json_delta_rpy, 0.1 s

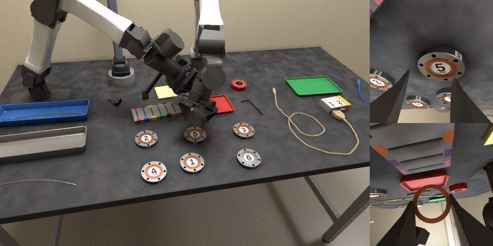R 219 223 891, -10 76 -64, -99 -14 -1, 47. L 344 225 867, 27 -34 -90, 69 72 -7, 56. Camera 908 60 1393, -72 17 -67, 20 98 4

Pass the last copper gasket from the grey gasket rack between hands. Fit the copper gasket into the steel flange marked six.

{"right": {"position": {"x": 10.0, "y": -14.6, "z": 24.0}, "rotation": {"roll": 5.8, "pitch": 0.0, "yaw": -0.4}, "grip": 0.61}, "left": {"position": {"x": -4.6, "y": -7.8, "z": 20.2}, "rotation": {"roll": -3.7, "pitch": 2.6, "yaw": 2.1}, "grip": 0.96}}
